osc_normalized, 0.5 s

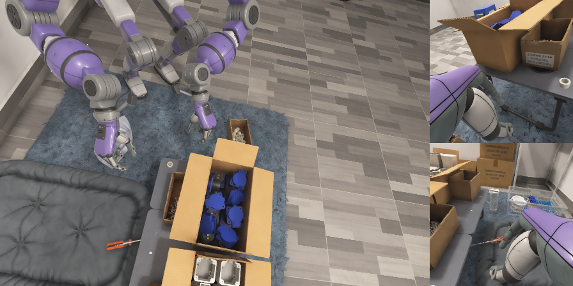R 500 -338 326, 41 21 -89, 52 -85 4, 20, tips 15 22 124, 15 71 126, 7 43 74, -10 41 66. L 523 -95 266, 5 -33 -94, -100 -10 -2, 20, tips 15 -22 124, 15 -71 125, 7 -44 74, -10 -40 66. Camera 795 -353 970, -27 38 -89, 61 78 15

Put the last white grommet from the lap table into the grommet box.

[-0.062, -0.235, 0.094, 0.000, 0.000, 0.000, 0.59, 0.000, 0.000, 0.000, 0.000, 0.000, 0.000, 0.000, 0.000, 0.000, 0.000, 0.000, 0.000, 0.014, -0.376, 0.114, -0.154, -0.042, 0.151, 0.58, 0.000, 0.000, 0.000, 0.000, 0.000, 0.000, 0.000, 0.000, 0.000, 0.000, 0.000, 0.000]
